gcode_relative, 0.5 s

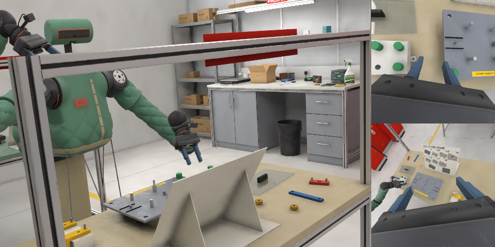R 577 -469 593, 65 39 -65, 41 -90 -13, 110. L 669 110 121, 53 -22 -82, -38 -93 0, 48. Base. Camera 1702 -1301 616, -59 78 -18, 80 59 -8

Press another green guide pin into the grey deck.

T1 G91 G1 X0.0 Y-0.4 Z-0.1
T2 G91 G1 X54.2 Y92.3 Z-4.5 A-0.1 B-0.2 C4.0 S48.1
